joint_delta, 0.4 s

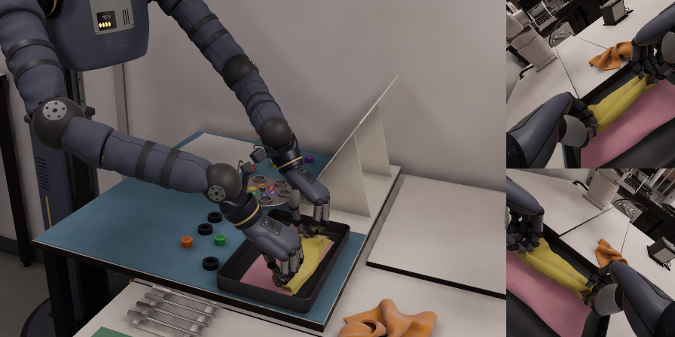R joints 50 21 -60 51 57 -39 7, 681 -144 38, -4 13 -99, 95 32 0, 1, tips 17 41 123, 21 65 125, 4 47 126, -12 51 122, -28 53 109. L joints 44 8 -60 61 15 -54 58, 645 16 39, 0 -14 -99, -100 -5 0, 0, tips 16 -41 122, 20 -56 124, 4 -55 124, -13 -53 122, -28 -54 109. Torso joints 770. Base. Camera 1140 -940 670, -50 76 -41, 83 56 2

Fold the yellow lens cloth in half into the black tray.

R500518501542486480528499t499504499i500500499m500496498r500500500l500500500 L508513489531511477511501t500497499i500502499m500500500r500500500l500500500 B500500500
